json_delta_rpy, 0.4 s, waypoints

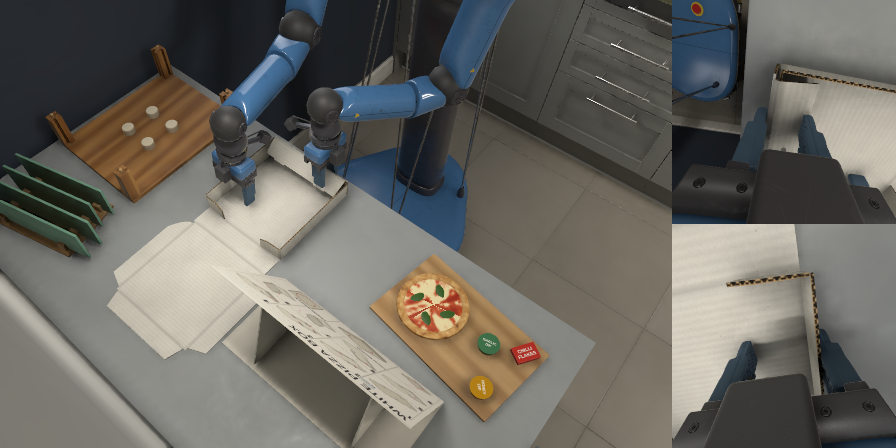R 603 -97 17, 6 -2 -100, 1 -100 2, 66. L 449 53 49, 3 0 -100, 100 1 3, 37. Base. Camera 1082 636 1109, -42 -37 -83, -65 76 -1

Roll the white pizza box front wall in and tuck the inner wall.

{"right": {"position": {"x": -0.3, "y": -0.4, "z": -7.3}, "rotation": {"roll": -1.6, "pitch": 0.8, "yaw": 0.0}}, "left": {"position": {"x": 1.7, "y": 0.1, "z": 1.7}, "rotation": {"roll": -0.1, "pitch": 0.0, "yaw": 0.0}, "grip": 0.53}, "base": {"forward": -0.1, "left": 0.0, "turn_left": 0.0}}
